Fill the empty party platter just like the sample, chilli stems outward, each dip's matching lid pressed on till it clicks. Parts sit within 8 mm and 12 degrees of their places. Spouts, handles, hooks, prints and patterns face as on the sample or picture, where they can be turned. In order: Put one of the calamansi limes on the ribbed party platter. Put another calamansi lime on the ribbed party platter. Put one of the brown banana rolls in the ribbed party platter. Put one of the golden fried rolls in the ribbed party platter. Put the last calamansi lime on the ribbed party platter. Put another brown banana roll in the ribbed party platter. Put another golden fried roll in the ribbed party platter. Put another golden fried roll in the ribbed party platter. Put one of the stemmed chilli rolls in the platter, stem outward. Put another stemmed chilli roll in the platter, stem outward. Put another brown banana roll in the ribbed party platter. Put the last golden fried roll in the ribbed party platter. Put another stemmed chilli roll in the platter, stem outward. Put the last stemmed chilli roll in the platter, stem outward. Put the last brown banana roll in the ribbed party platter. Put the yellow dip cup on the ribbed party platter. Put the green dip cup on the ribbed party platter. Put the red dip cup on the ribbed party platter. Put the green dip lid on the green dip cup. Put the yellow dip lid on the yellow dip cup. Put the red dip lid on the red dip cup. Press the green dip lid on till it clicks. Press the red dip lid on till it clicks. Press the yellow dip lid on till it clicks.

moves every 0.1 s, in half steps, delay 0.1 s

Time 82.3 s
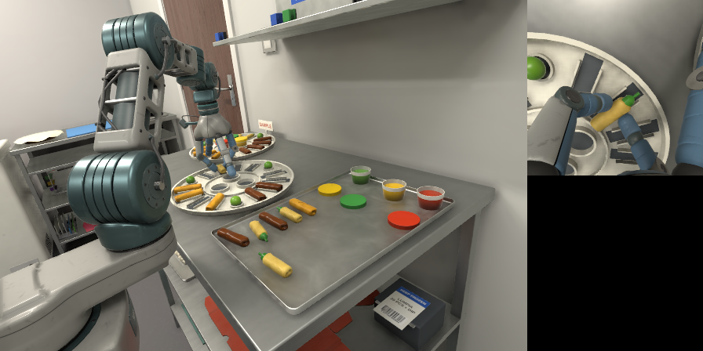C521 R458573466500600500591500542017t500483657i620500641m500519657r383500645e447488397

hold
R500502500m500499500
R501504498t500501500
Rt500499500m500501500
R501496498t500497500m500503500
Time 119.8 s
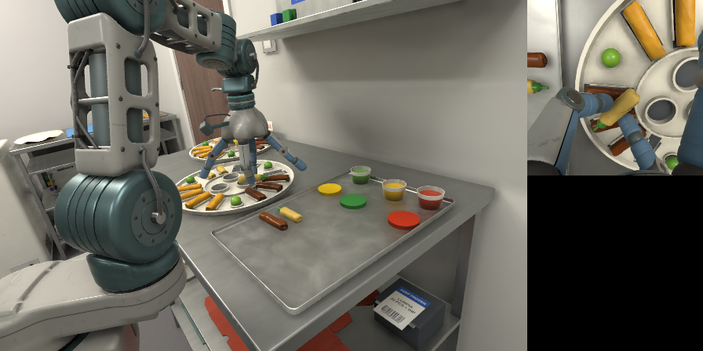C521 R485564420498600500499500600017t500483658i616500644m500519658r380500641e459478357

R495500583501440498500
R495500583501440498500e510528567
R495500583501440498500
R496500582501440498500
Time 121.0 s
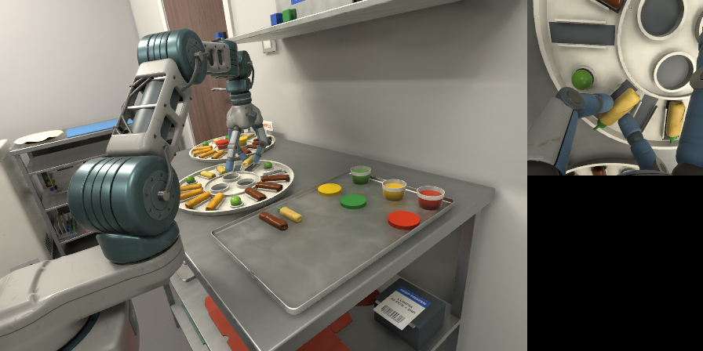C521 R482570464500600500410500543017t500483658i617500644m500519658r380500641e461497396

hold
hold
R500508500500504500500
R500516500500506500500
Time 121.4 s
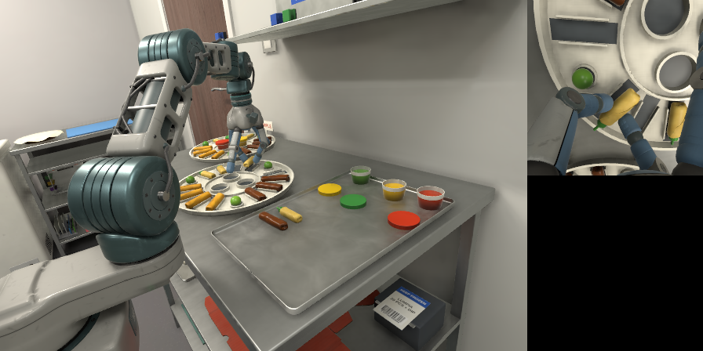C521 R482570464500600500410500544017t500483658i617500644m500519658r380500641e461497396

R498516499
R499512497
hold
hold
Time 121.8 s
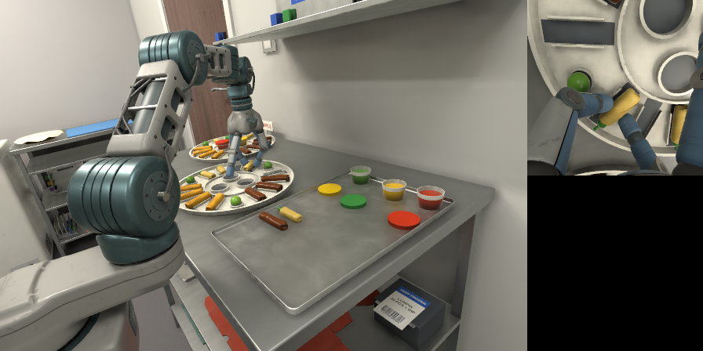C521 R482573464500600500411500546017t500483658i617500644m500519658r380500641e461497396

hold
R500502500t500501500m500497499
Rm500499500
R500502500t500499500m500501500
R500498500t500497500m500503500
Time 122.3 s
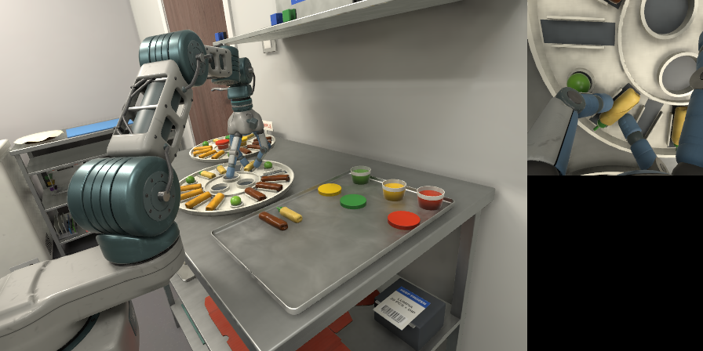C521 R482573464500600500411500546018t500483658i617500644m500520658r380500641e461497396

R501482496500504500500t500496500m500504500
R505464486500510500500t500496500
R510460463500528500500t500497500i503500497m500501500r498500498
R517470439500546500500i505500496
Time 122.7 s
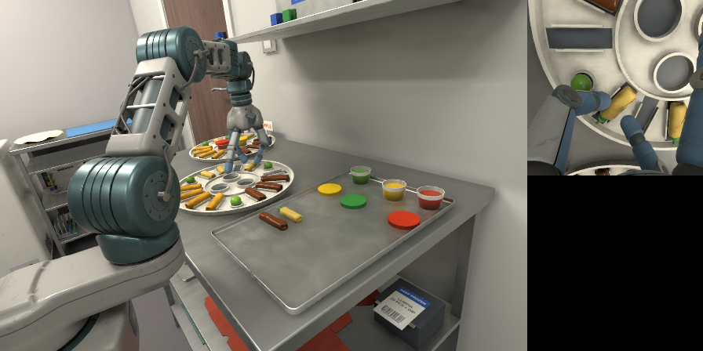C521 R483567461500600500416500554026t500479658i618500643m500523658r379500641e461494392

R521480425500556500500i505500495r497500497
R521488422499560502500i504500497
R521496422499560502500i503500498
R520498420499560502500r499500499
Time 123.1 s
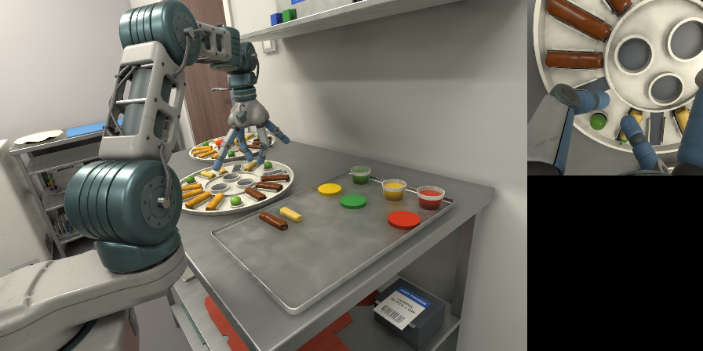C521 R488565445500600501446500584026t500478658i623500639m500523658r377500639e462486378

R520498420500560500500
R521500422500560500500
R521500422499560502500e504486440
R521500422499560502500e504488440
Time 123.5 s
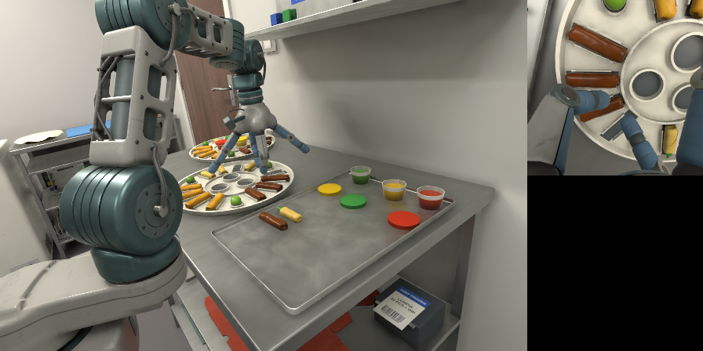C521 R492565430501600501482499598026t500478658i624500638m500523658r376500638e462482367

R522500421499560502500
R521500422499558502500
R521500422499558502500
R522498421498560499500
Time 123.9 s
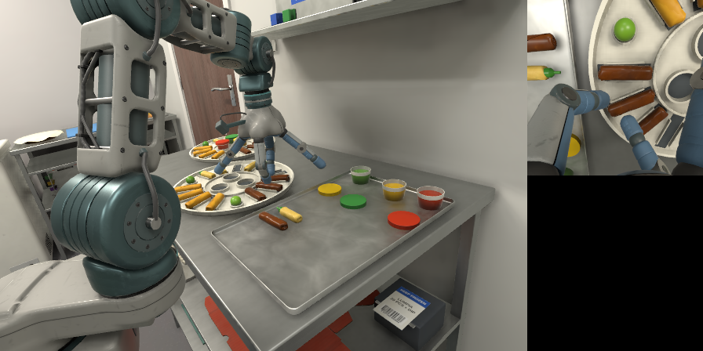C521 R497565411500600501531499595026t500478658i624500638m500523658r376500638e462478351

R522500421498560499500
R521504422499560502500
R521508425499558502500
R520512431500554500500
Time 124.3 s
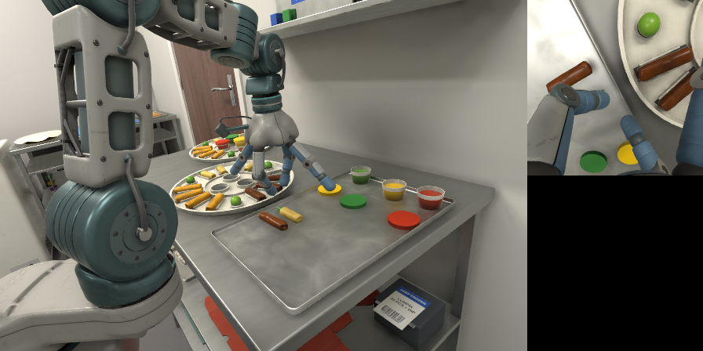C521 R501565397500600500565500576026t500478658i624500638m500523658r376500638e460477343

R514520447500540500500
R508526467500524500500
R505518486500512500500
R502506497
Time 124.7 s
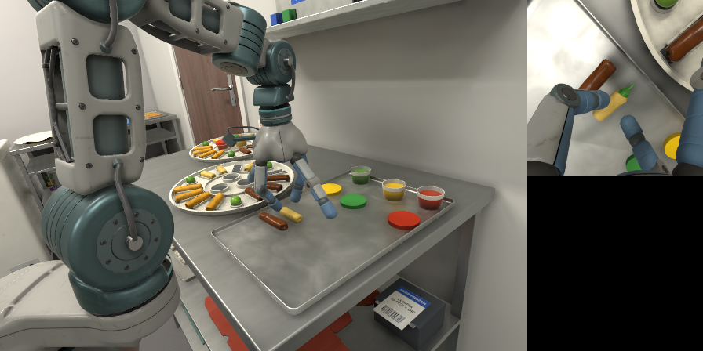C521 R503570387500600501583499556026t500478658i624500638m500523658r376500638e459476337

hold
hold
R503508499502498501500
R504516501505498503500
R503518499506500506500
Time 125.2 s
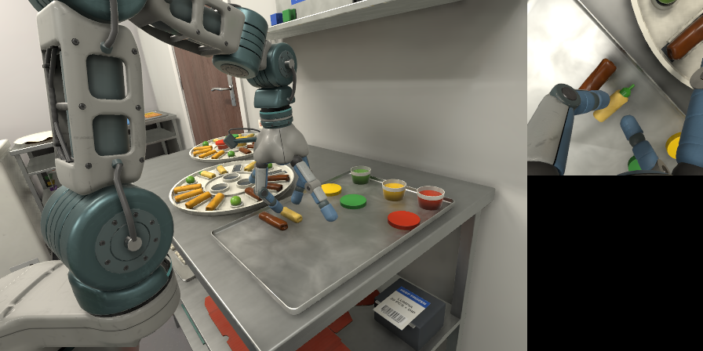C521 R504571387500600501583500556026t500478658i624500638m500523658r376500638e460476337

R501514498505500503500
R500508500
R503504502502500501500
R507500504
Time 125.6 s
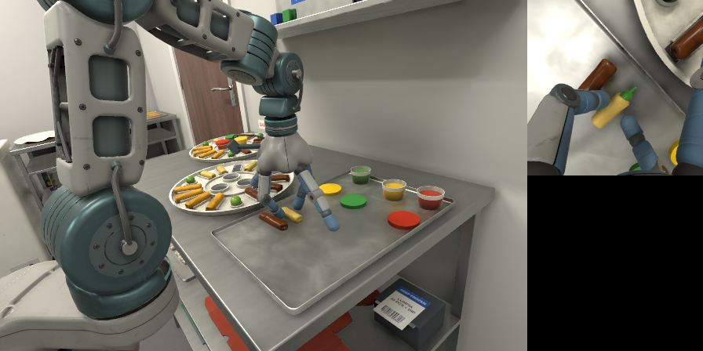C521 R504573387498600504583500556026t500478658i624500638m500523658r376500638e462476337

R508500506
R507500504
R505500503
R500500500
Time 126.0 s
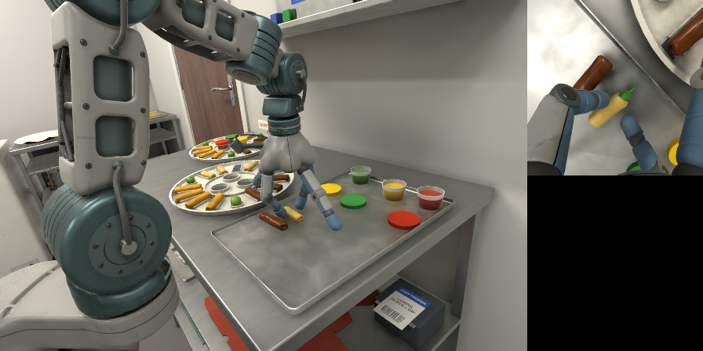C521 R506574388497600504583500556026t500478658i624500638m500523658r376500638e463477338

R497502498
R495504497
R497506498
hold
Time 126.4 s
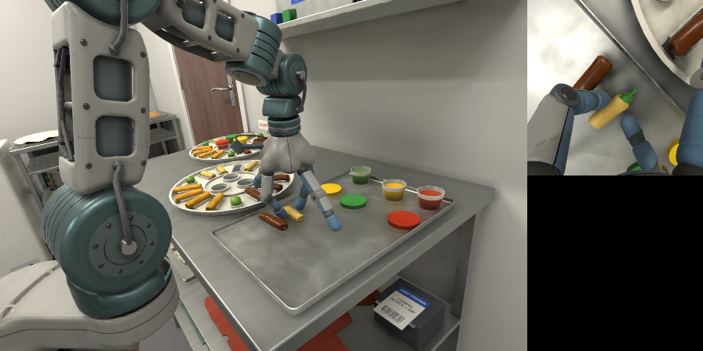C521 R505574387497600504583500556026t500478658i624500638m500523658r376500638e462477338

hold
hold
R499500502t500506500m500494500
hold
Rt500506500m500494500
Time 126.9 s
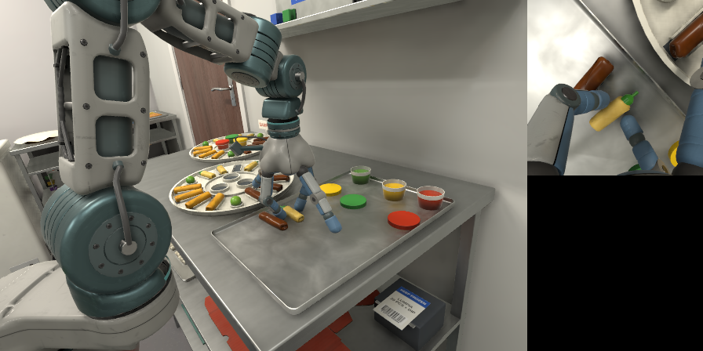C521 R505575387497600504583500556024t500479658i624500638m500522658r376500638e463477338

Rt500502499m500498499
Rt500502498i499500501m500496497r502500502
Ri497500502r504500504
Ri497500503m500496498r505500504
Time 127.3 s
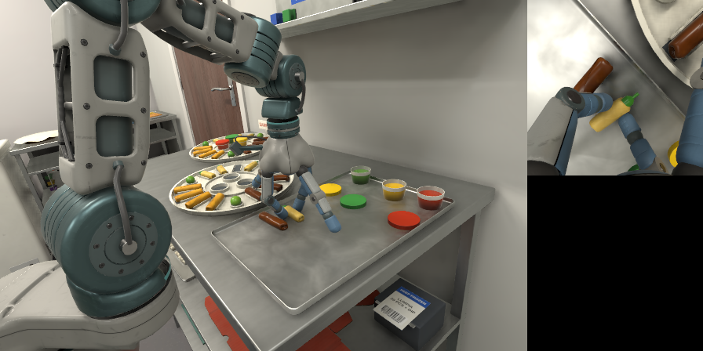C521 R505575387497600504583500556017t500482657i624500638m500519658r377500639e463477338

Ri497500503
Ri496500504
R500498500i497500502r502500502
R500496500i499500500
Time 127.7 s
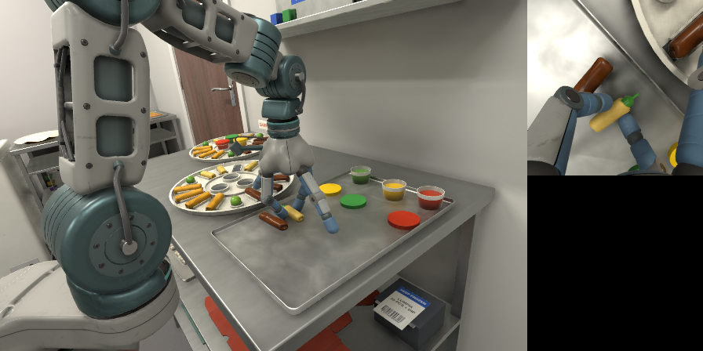C521 R505575387497600504583500556017t500482657i619500642m500519657r381500643e463477338

R499490502
R498476506
R494460516500504500500r498500498
R480458547498510499500
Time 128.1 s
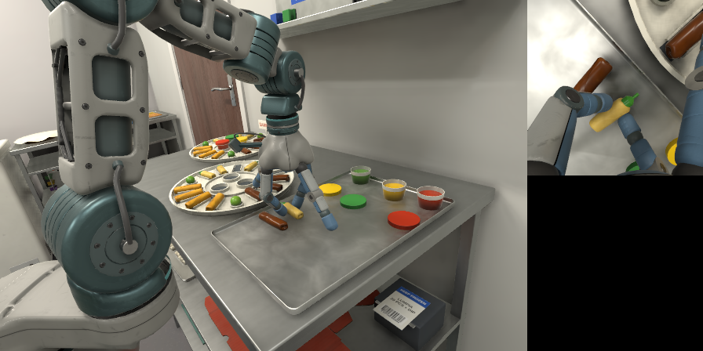C521 R505572388497600504583500556017t500482657i619500642m500519658r383500644e462476337

R466466579498516499500
R457480599498518499500
R456492601498520499500
R455498602498520499500
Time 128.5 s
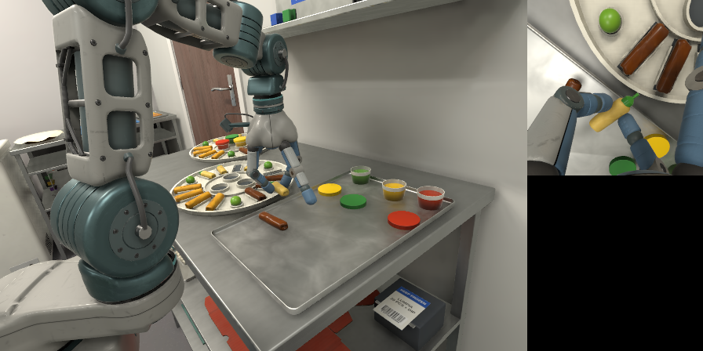C521 R497565405498600503589500546017t500482657i619500642m500519658r381500642e460477348

R457500603498520499500e502514572
R457500603498520499500
R455500602500520500500
R456500605500520500500
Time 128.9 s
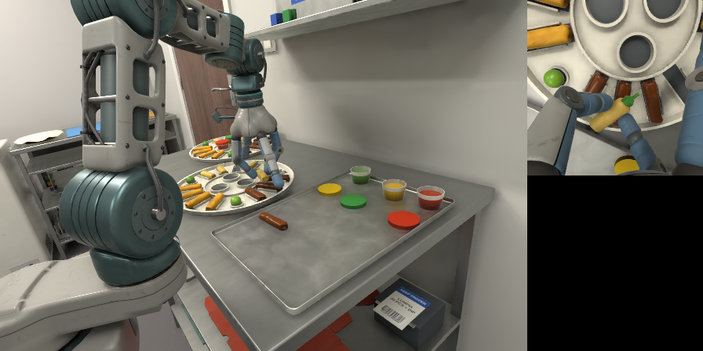C521 R489565424499600502594500533017t500482657i619500642m500519658r380500642e460479360

R455500602500518500500
R458500602498520499500
R457502603498520499500
R455508602500520500500
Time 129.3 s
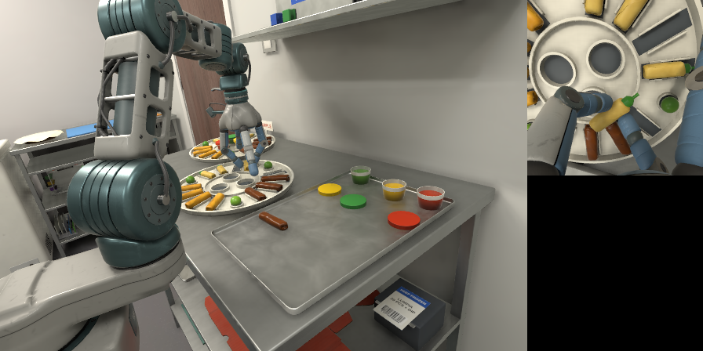C521 R479564449500600500599500517017t500482657i619500642m500519658r380500642e456485384

R458512595501518498500
R469520571501514498500
R481526545501508498500
R494520520
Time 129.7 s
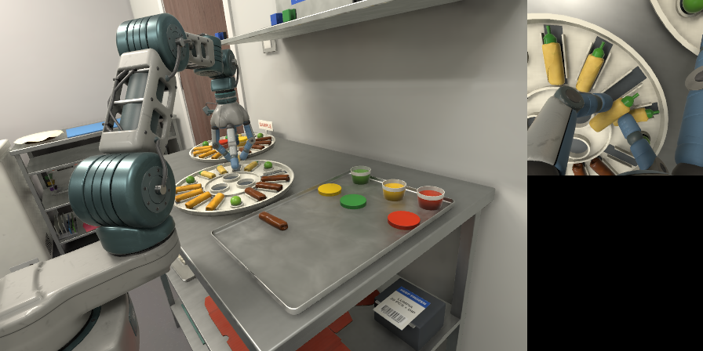C521 R471568466500600499600500505017t500482657i619500642m500519658r380500642e453492399

hold
R500500500500500500500
hold
hold
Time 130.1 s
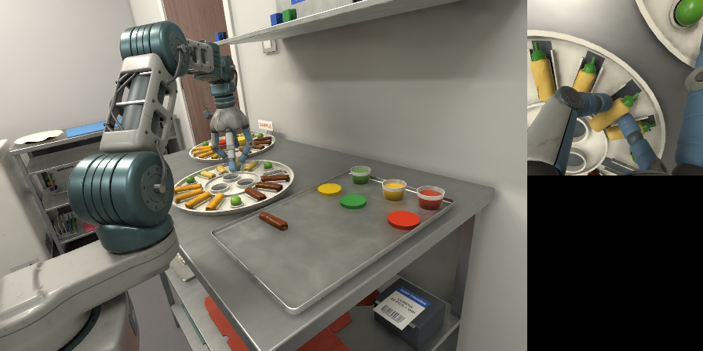C521 R471570468500600500600500504017t500482657i619500642m500519658r380500642e453492399

R499506502502502501500
R499514502
R499516502500502500500
R500512500
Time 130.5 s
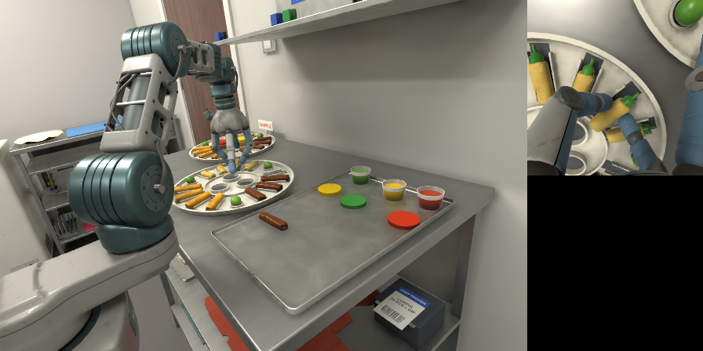C521 R470571468500600500600500503017t500482657i619500642m500519658r380500642e453493400

hold
hold
hold
hold
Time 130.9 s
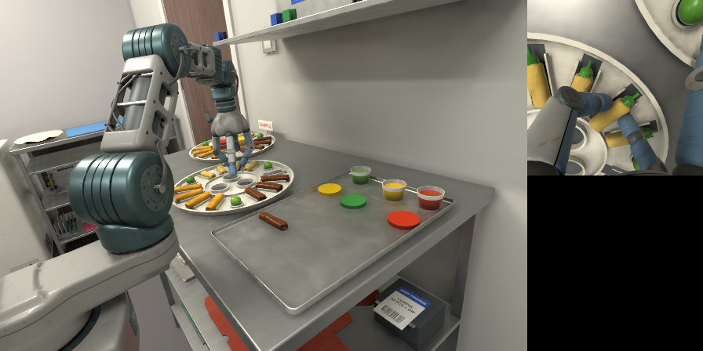C521 R470573468500600500600500503017t500482657i619500642m500519658r380500642e453493400

R500502500t500501500m500498499
Rt500501500m500501500
R500502500t500498500m500502500
R500498500t500496500m500504500
R501482496
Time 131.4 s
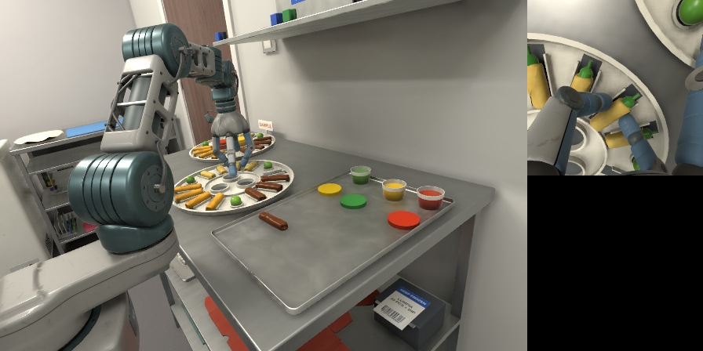C521 R470573468500600500600500503020t500481657i619500642m500520658r380500642e453493400

R505464486500498500500m500502500
R513460456500492500500i503500498r498500498
R521466425500484500500i504500497r497500497
R527478407500480500500r496500497e517466415
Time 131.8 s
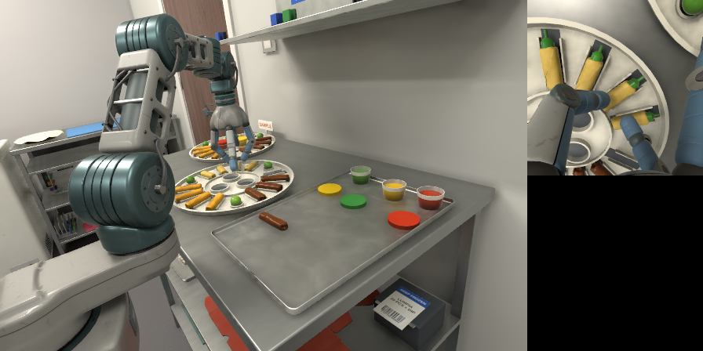C521 R473566460500600500600500509025t500478658i621500641m500522658r379500641e454487391

R527490403500480500500i503500497r497500497
R529498399499480502500
R529498399499480502500
R528498401497480501500
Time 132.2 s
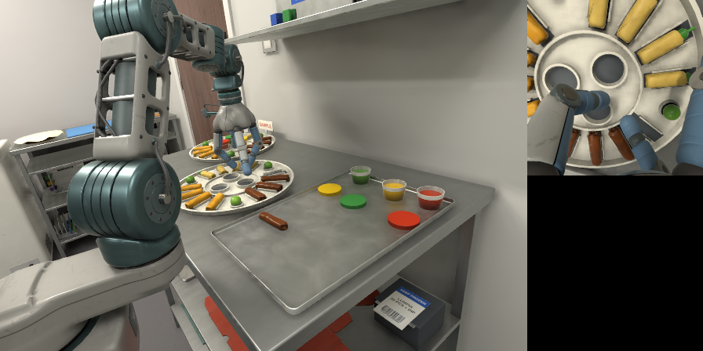C521 R479565439500600501597500524025t500478658i624500638m500522658r377500639e457481372

R528500401497480501500
R528500401497480501500
R529500399500480500500
R528498401500480500500
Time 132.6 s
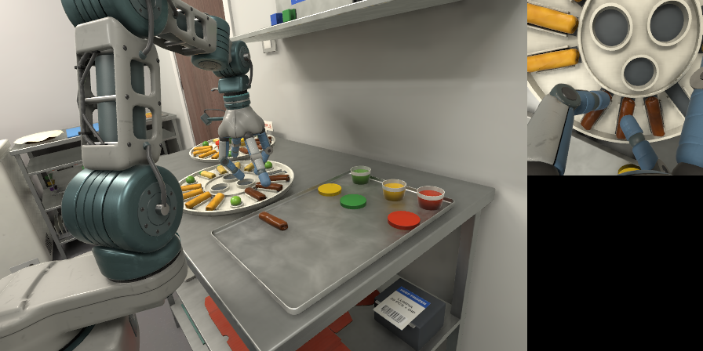C521 R485565418500600501592499538025t500478658i624500638m500522658r376500639e457477355

R528498401497480501500
R528500401497480501500
R528502401499480502500
R527506403500480500500
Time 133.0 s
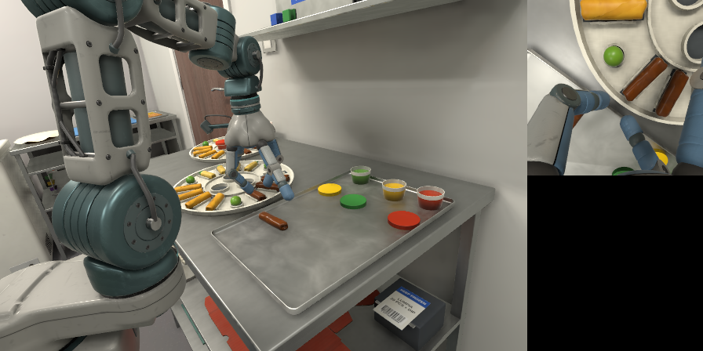C521 R491565396500600500586500552025t500478658i624500638m500522658r376500639e455475339

R525514409498482499500
R519522433497486501500
R512526460499492502500
R507518483
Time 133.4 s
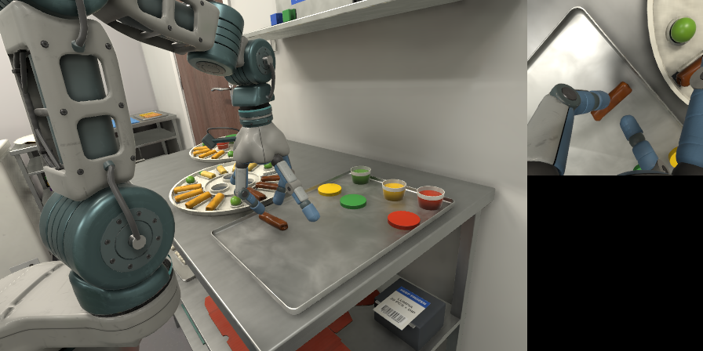C521 R495569382500600500580500561025t500478658i624500638m500522658r376500639e454475330

hold
R500500500
hold
R499502502
R499508502502500501500
